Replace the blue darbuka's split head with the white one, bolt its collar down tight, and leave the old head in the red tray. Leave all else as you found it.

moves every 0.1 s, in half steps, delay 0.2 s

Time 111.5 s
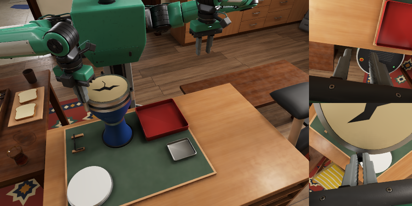C542 R434617383500600500598500478009e340576401 L543607440500600500405501470032e594576508

R496502501498390498500
R496502501500402500500e533502487
R496502501500422502510
R496502501498456500508
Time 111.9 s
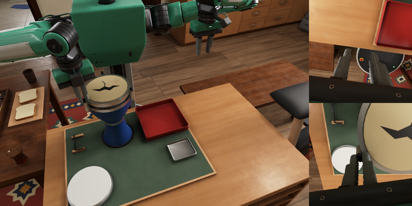C542 R434617383500600500583500556009e341581400 L543607440500600500405501470032e594576508

R498502500498484500500
hold
R498500502500500500500
hold
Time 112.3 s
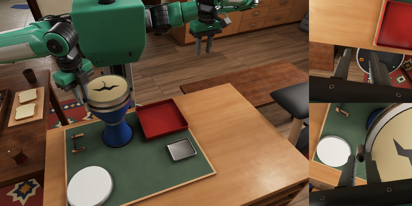C542 R434617383500600500557500582017e341581400 L543607440501600500404501470032e594576508

hold
hold
R496502503500528500500 L496500501500476500500
R496502503500558500500 L496500501500448500500
R496502501500584500500 L496500501500424500500
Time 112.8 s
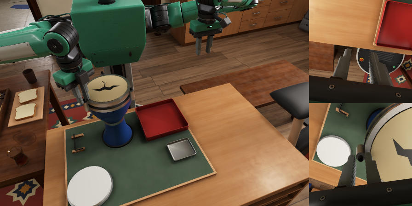C542 R434617383500600500557500582017e341581399 L543607440500600500405501470032e594576508

R496502501502600500500 L496500501500410498500e505508523
R498502500502608498500 L496500503500402498500
R496500503500610500500e526470498 L496500503500400500500
R496500503500610500500 L496500501500400500500
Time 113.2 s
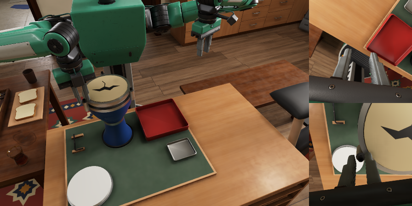C542 R434617383499600500592501540017e341579400 L543607440500600501431501428032e594575509

R498502502500610500500 L498500500500400500500e505510523
R498502500500610500500 L496500501500402500500
R496500501500610500500e528466500 L496500501500402498500
R496502503502610498500 L496500503500400498500
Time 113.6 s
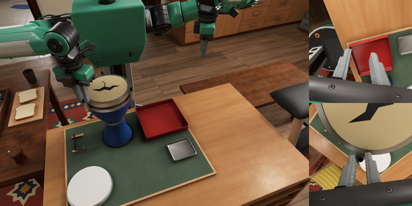C542 R434617383500600500596500471017e340575401 L543607440500600501488501401032e594573509

R496502503500612498500 L496498503498400500500e504510526
R498502500500612500500 L496500501500400500500
R498500500502610500500 L496500501500400498500
R498500500502610500500e531466502 L496500501500400498500e507512521
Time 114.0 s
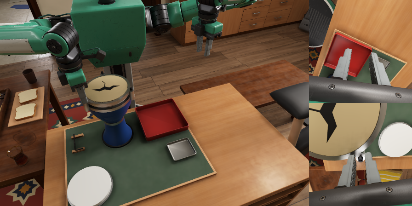C542 R434617383500600500545500411017e340570403 L543607440500600501557501418032e594572511

R496502501500610500500 L494500499500404500500
R496500503500610500500 L485500494502426500500
R496502503500610500500 L474500486504448499500e497492494
R496502501500610500500 L453500470506460499500e488474473
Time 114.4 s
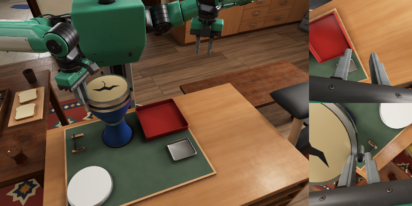C542 R434617383500600500457500410017e340565405 L543607440499600500599501485032e593570511

R496502501500610500500 L433500457506462499500e479466452
R496502501500612500500e535460505 L420500447504462499500e471462439
R496500501502606500503 L415502443504460501500e466464434
R496500503506580499500 L413502442504460501500e462466435
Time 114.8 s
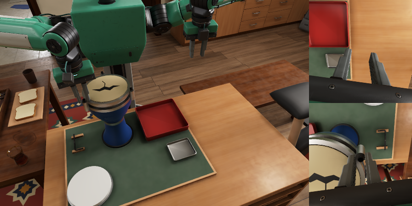C542 R434617383500600500405500469017e340560407 L534607434499600504598500519032e588562502

R496502503512554498507 L413502442505462503500e458472435
R494502499514540496500 L411500440505462503500e457476438
R493500497513536494505 L413500440505462503500e457480439
R494500499513536494500 L413500442503462504500e456484444
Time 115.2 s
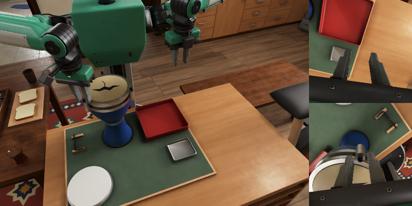C542 R434617383501600504404500528025e341557409 L517607421496600507589500546032e577551485

R494500499513536492500 L411500442503462504500e456488448
R496500499511536492500 L413502444503460504500e452492448
R496500499511534492500 L415504443503460504500e455494454
R498502500507522495500 L421510453503462506500e462498463
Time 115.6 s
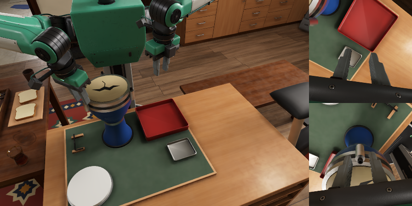C542 R433617383508599512415500553030e339558409 L498607408492599509572500569032e563544469

R498502502502508498503 L428516466503462506500
L441522480501462506500
L452526489501462506500
L467522495501462506500
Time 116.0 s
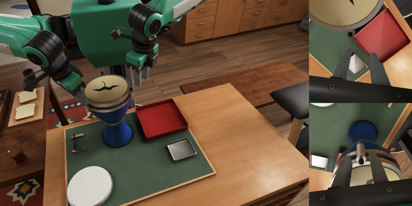C542 R433617382514598516425500567031e337559410 L483608399487599509553500585032e550542458

L477514497501464504500
L486504500500476502500
L494502501
hold
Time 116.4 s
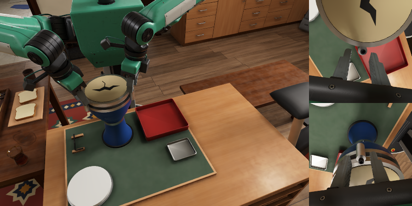C542 R434617382514598515425500566033e337558410 L475613396480598505524500597032e546541456

hold
hold
hold
hold
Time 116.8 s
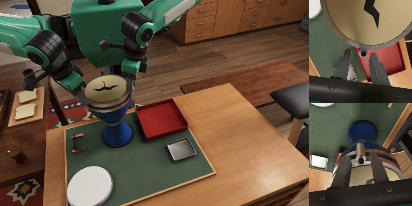C542 R433617382514598515425500566033e337559410 L474613396480598504520500598032e546540457

hold
R496504501 L501502504
R496508501 L503506506
R496514503 L503512506
R496516503 L503516506
R496514501502500498500 L501520504
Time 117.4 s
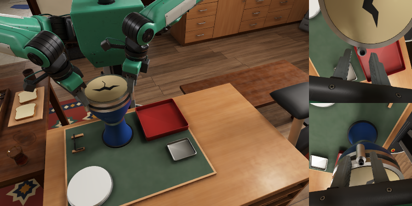C542 R433618382514598515425500566033e337559410 L475614397480598504520500598032e547540457

R496510501 L498522502
R496506501500500500500 L496518503
L496510503
R498500502
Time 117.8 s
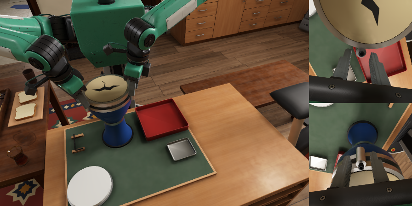C542 R433620382514598516425500566033e336560409 L475618397480598504520500598032e548542456

hold
R496500503500500500467 L498500500500500502468
hold
hold
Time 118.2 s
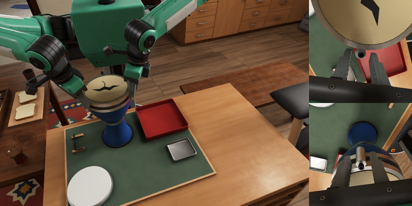C542 R433620382514598516425500566033e336560409 L475619397480598504520500598031e548542456

R498502500
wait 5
R496498501 L496498501
R496496501 L496496501
R496494503 L496494501
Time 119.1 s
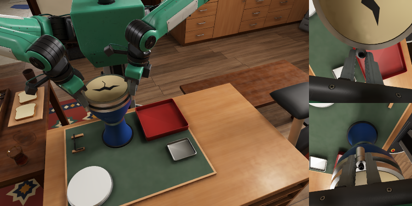C542 R433620382514598516425500566017e337560409 L476619397479598504520500598017e548542456

R498494502 L496494503
R498496502 L498494502
R498498502
R496498503 L496498501
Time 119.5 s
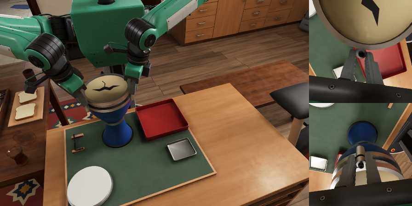C542 R433619382514598516425500566017e336560409 L476618397479598504519500598017e548542457

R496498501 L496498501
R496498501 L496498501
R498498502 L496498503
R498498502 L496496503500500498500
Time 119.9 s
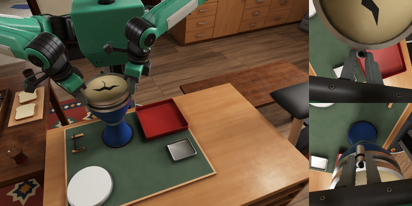C542 R433618382514598516425500567017e336559410 L476617397479598504520500598017e548542457

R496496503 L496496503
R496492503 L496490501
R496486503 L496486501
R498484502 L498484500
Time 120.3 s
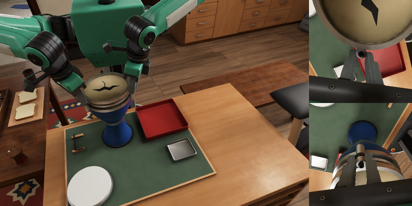C542 R433617382514598516425500567017e336559410 L475616397479598504519500598017e548541457

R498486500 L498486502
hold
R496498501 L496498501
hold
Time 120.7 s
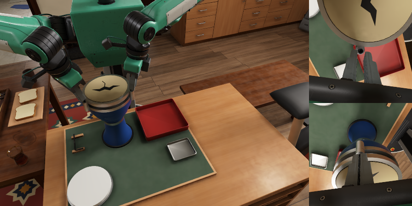C542 R433614382514598516425500566000e337558410 L476613397480598504520500598001e548540458

hold
R496502503500500500532 L496500503500500500532
hold
hold
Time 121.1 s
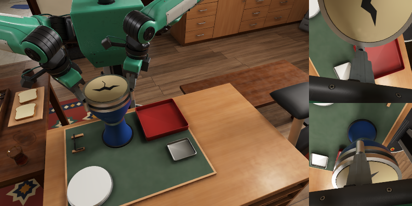C542 R433614382514598516425500566001e337558410 L475613397480598504520500598000e548540458

L498502500
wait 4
R498506500 L496506501
R498514500 L498514500
R498524500 L498524500
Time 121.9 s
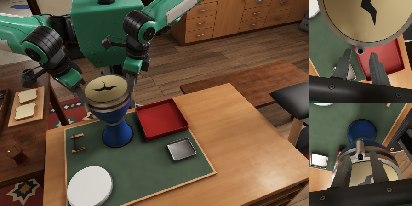C542 R433614382514598516425500566032e337558410 L475613397479598504520500598032e548540458

R498528500 L498528500
R498524500 L496524501
R496516503 L496514503
R496508503 L496506503
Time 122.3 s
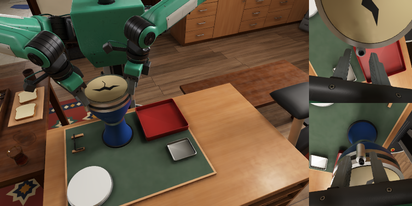C542 R434618382514598516425500566032e337560409 L475617397479598504520500598032e548542457

hold
L498500500
R498500500500500498468 L498500500500500500468
hold
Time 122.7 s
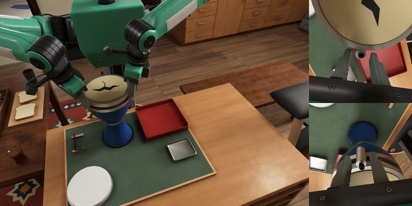C542 R433620382514598516425500566032e337560409 L475619397479598504520500598032e548542456

hold
R496502503
hold
hold
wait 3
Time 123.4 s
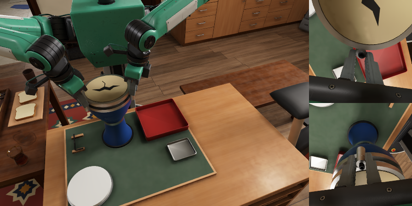C542 R434620382514598516425500566017e336561409 L475619397479598504520500598017e548542456

hold
R496500503
R496498503 L498496500
R496496503 L498494500
R496494501 L496494501
R496494501 L496494501
hold
R498496502 L498494500
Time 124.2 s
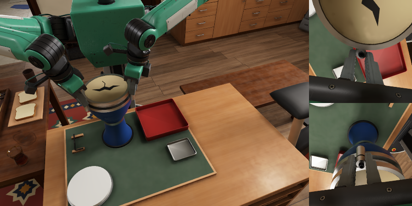C542 R433619382515598516426501567017e336560409 L475618397479598504519500598017e548542456

hold
R498494502 L498492502
R496492503
L496496503
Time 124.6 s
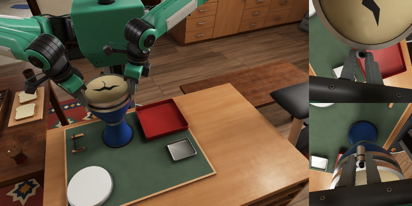C542 R434619382514598516425500567017e336560409 L475618397479598504519500598017e548542456

R496500503 L496498501
R496496501 L496496501
R496488501 L496488501
R498484502 L496484503
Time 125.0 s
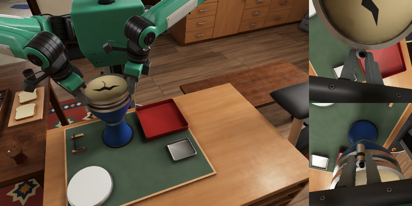C542 R433618382515598515425501567017e336560410 L475616397479598504519500598017e548542457

R498484502 L496484503
R498488502 L496488503
hold
L496500501
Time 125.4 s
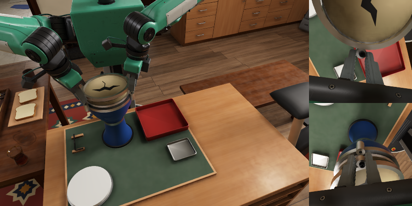C542 R433615382515598515425501567017e336559410 L475613397479598503519501598017e548541458

hold
hold
R500496498502500502500 L500496498502500500500
R503492493504500501500 L503492492504500501500
R512488482507502503500 L511490476507502503500
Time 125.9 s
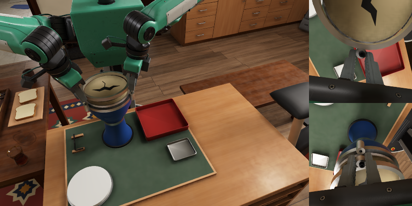C542 R433614382514598516425500567017e336558410 L476613397480598504519500598017e548540458

R520486469508504503500 L521488461508506503500
R532490455506508501500 L534490441507512503500
R539494446504514499500 L544494423504516501500
R544498441502518500500 L548498412502518500500
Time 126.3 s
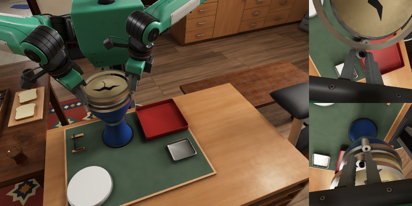C542 R436611378512597520427495568017e342558408 L478610392478597509521496598017e548543455

R546500439502518500500 L549500408500518500500
R548502439500518498500 L549502408498520500500
R548500439500518498500 L550502410498520500500
R548502441500514498500 L547502417498516500500
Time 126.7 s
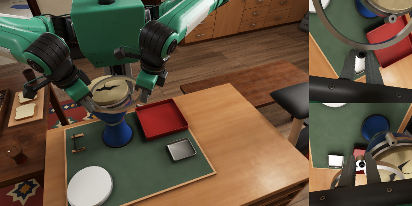C542 R445611365514597520436493576017e355559403 L489609375479597514533493594017e544551446

R546506441500510498500 L544506425500510498500
R539520450 L536518440500506498500
R529536464 L524536458
R517558479e559530490 L513558476e504540485
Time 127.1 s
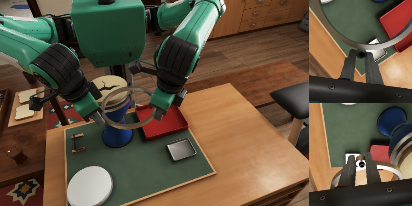C542 R456611352516597519444493583017e370561399 L500610357480597516543494590017e535560436

R509578493 L505578489498500500500e519538493
R502596500 L498596498
R498608502 L494608503
R498612502500500498500 L492614503
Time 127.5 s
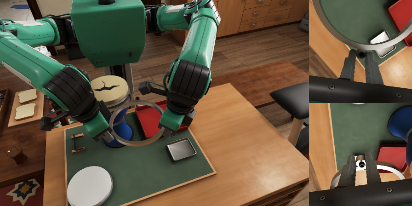C542 R460622346516597518445494583017e376567397 L505621350481597516544494590017e532568432

R498614502 L492614503
R497614505 L493614505
R497614507 L493614507
R497614507 L491616507
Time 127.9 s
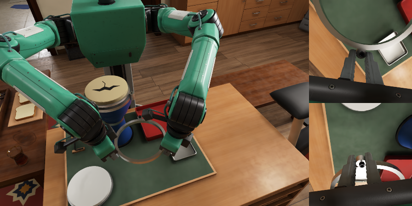C542 R460645346517597518445494583017e375578394 L505644350481597516543494590017e536577430

R497612505 L493612507
R499602504 L493602505
R499586504 L493586505e497550494
R499562504 L493562505
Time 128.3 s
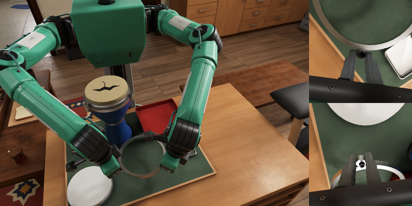C542 R459669347517597519445494583017e376590391 L504668351481597516543494590017e537589428

R499538504 L493540505
R498522502 L492522503
R498510502 L492510503
R498504502 L492504503
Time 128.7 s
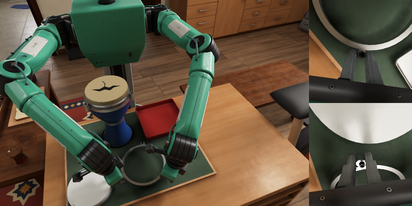C542 R459683347517597518445494583017e378597391 L504682351481597516543494590017e535596427

hold
hold
hold
R500500502500500500515 L492500503500502500515
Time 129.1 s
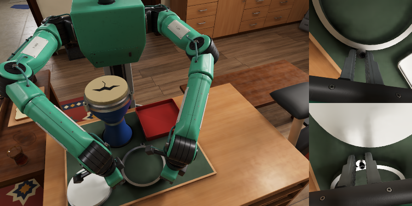C542 R459684347517597518445494583017e378598391 L504683351481597515543494590017e535597426

hold
hold
hold
R494496503498492500500 L498498502
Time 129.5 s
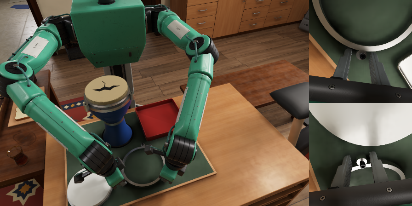C542 R460684347517597518445494583032e379598391 L503683351481597515544494590032e535597426

R494488503496476503500 L498492502500502500500
R494472501494466503500 L500482502498504498500
R494456501494462503500 L500476500498504498500
R490438497494460503500 L498468500498504498500
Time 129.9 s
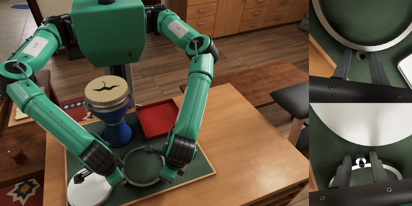C542 R459683347514597518439494579032e379598391 L503682351481597516545494589032e535597426

R483422492494460503500e529456506 L496462503498504498500
R476414487494462503500 L499456504498504498500
R473408484494462501500 L503450506498504500500
R471404480494462501500 L503446506500506500500
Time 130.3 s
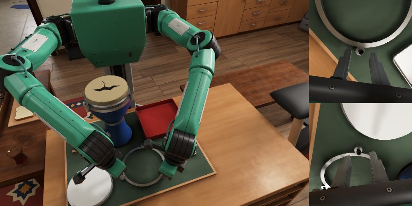C542 R458671346507598518419495558032e380590391 L504676351483597515547495588032e536592427

R469404478494462501500 L505442505500504498500
R467404479494462501500 L503442508498504498500
R465406481492462501500 L505442509498504498500
R460410492492462499512 L505442509498504498500
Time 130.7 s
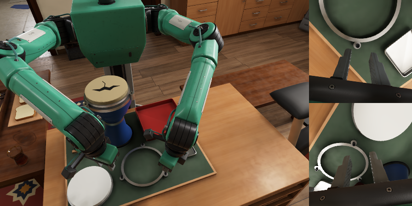C542 R452650342502599515406497534032e378580393 L505665352484598514550496586032e538586429

R454416505494462499500 L505442509500504498500
R444426520494462499524 L505440509500504500500
R437434537494462499500 L505442509498504500500
R430440546494462499520e443456524 L505442509498504498500
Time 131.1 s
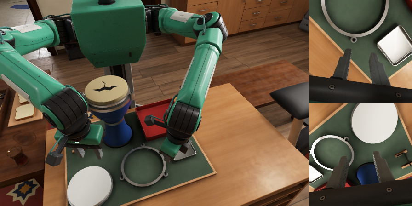C542 R445631340498599510400498506044e372571396 L507652354485598513553497585032e541578432

R428442551495462497500 L505442509498506498500
R430446550495462497515 L505442509
R436450546495462497500 L505442507498504498500
R449460536495462497505 L504444512498504498508e515474518
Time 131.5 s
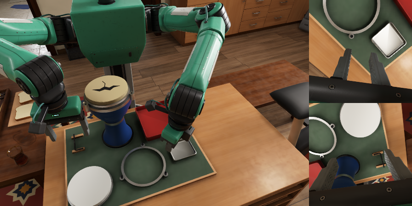C542 R431617348498600505402499478082e354563401 L508640355486598512556497583032e543571435

R465474525495462497500 L500446516498504498500e515472520
R480486515498446498500 L495448519500504500512
R491494505498418498500e517504490 L491450521500504500500
R496502501500400500500e524510484 L490452526498504498518
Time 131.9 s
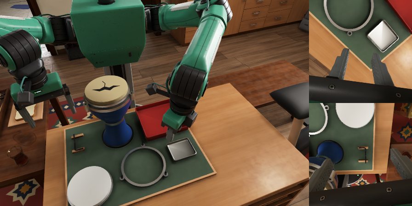C542 R421608356500600501412500452101e340561407 L509628358487599511558498581040e543564438

R498502500500392500500 L484452531498504498500
R496502503500390500500 L480454533498506498516
R494502503500392500500e524508486 L480460531
R496502503500392500500 L484466529498504500510
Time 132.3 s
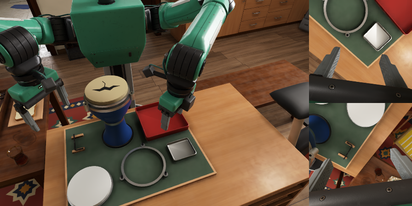C542 R420607356500600500462500407101e339564406 L507617363488599510560499580070e545558443

R498502500498392500500 L487470524498504500500
R498502500498390498500 L488478518498504500506
R498502500500390498500e526508486 L488484514500504498500
R496502501500392500500 L491490509500504498500
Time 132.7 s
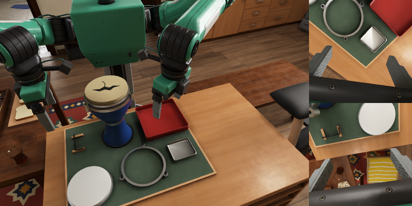C542 R420607357499600500530501405101e338568405 L505610368489599509563500578096e547553447

R496502503498392500500
R496502503498400500500
R498500502500418500500e529500488
R497502507500440500500
